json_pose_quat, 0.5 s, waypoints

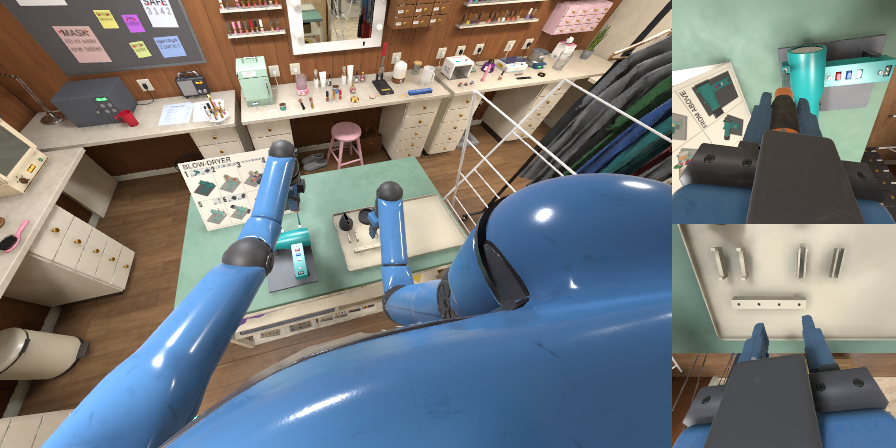R 441 -370 122, 0 0 -100, 0 -100 0, 42. L 624 -112 224, 0 0 -100, -88 48 0, 30. Base. Camera 95 -30 860, 50 -23 -83, -42 -91 0
{"right": {"position": [0.441, -0.370, 0.122], "rotation": [0.001, 1.000, 0.001, 0.000], "gripper": 0.042}, "left": {"position": [0.624, -0.112, 0.224], "rotation": [0.001, -0.510, 0.860, -0.002], "gripper": 0.030}, "base": [0.000, 0.000, 0.000]}

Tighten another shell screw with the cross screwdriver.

{"left": {"position": [0.627, -0.112, 0.224], "rotation": [-0.001, -0.865, 0.503, 0.001], "gripper": 0.000}}
